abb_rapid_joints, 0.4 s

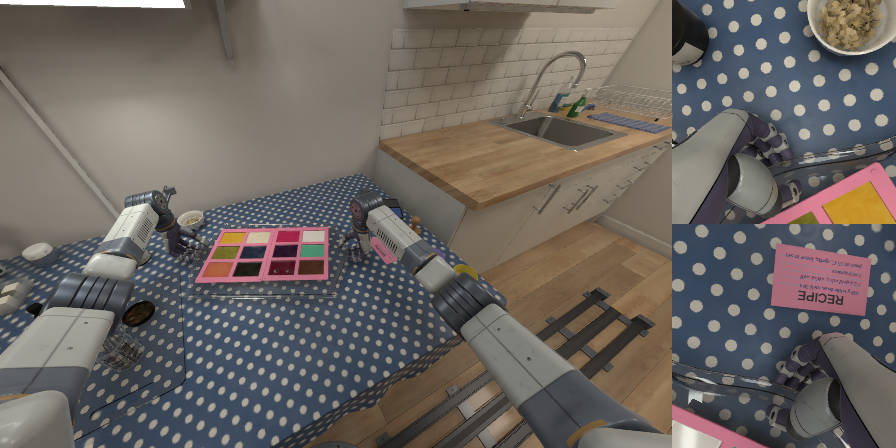R joints 57 3 -48 55 41 -89 128, 670 -2 29, 12 67 -74, 4 -74 -67, 22, tips 15 28 124, 21 65 125, 4 66 125, -12 66 122, -28 68 110. L joints 56 38 -23 35 46 -86 79, 649 500 28, 17 -65 -74, 4 -75 67, 22, tips 15 -28 124, 21 -66 125, 4 -65 125, -12 -66 122, -27 -68 109. Torso joints 649. Base. Head 3 41. Camera 134 4 608, 75 4 -66, 5 -100 0
T_ROB_R: MoveAbsJ [56.8,3.2,-48.2,55.4,40.7,-89.2,128.4], vmax, fine, tool0;
T_ROB_R: g_MoveTo 22.2;
T_ROB_R: Set_thumb [14.9,28.3,124.5];
T_ROB_R: Set_index [21.0,65.2,125.4];
T_ROB_R: Set_middle [4.2,65.9,125.4];
T_ROB_R: Set_ring [-12.2,66.3,121.7];
T_ROB_R: Set_little [-27.7,68.1,109.5];
T_ROB_L: MoveAbsJ [56.5,38.0,-22.9,34.8,45.6,-85.7,78.5], vmax, fine, tool0;
T_ROB_L: g_MoveTo 22.0;
T_ROB_L: Set_thumb [15.2,-28.4,124.1];
T_ROB_L: Set_index [20.8,-65.6,125.2];
T_ROB_L: Set_middle [4.2,-65.2,124.9];
T_ROB_L: Set_ring [-12.3,-66.4,121.6];
T_ROB_L: Set_little [-27.5,-68.2,108.8];
Set_torso [649.0];
Set_base [0.0,0.0,0.0];
Set_head [3.0,41.3];

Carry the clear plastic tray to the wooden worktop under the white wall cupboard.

T_ROB_R: MoveAbsJ [56.8,2.4,-48.3,54.5,40.3,-88.7,128.6], vmax, fine, tool0;
T_ROB_R: g_MoveTo 0.0;
T_ROB_R: Set_thumb [19.0,61.4,111.0];
T_ROB_R: Set_index [20.0,47.3,119.4];
T_ROB_R: Set_middle [4.2,56.8,122.3];
T_ROB_R: Set_ring [-12.2,59.7,121.7];
T_ROB_R: Set_little [-27.7,61.7,109.5];
T_ROB_L: MoveAbsJ [55.6,37.9,-22.7,36.0,45.7,-85.9,79.3], vmax, fine, tool0;
T_ROB_L: g_MoveTo 0.0;
T_ROB_L: Set_thumb [19.3,-62.9,109.4];
T_ROB_L: Set_index [20.3,-47.3,119.1];
T_ROB_L: Set_middle [4.3,-55.7,121.8];
T_ROB_L: Set_ring [-12.3,-60.2,121.7];
T_ROB_L: Set_little [-27.6,-61.9,108.9];
Set_base [0.1,-0.1,0.0];
Set_head [2.8,41.3];
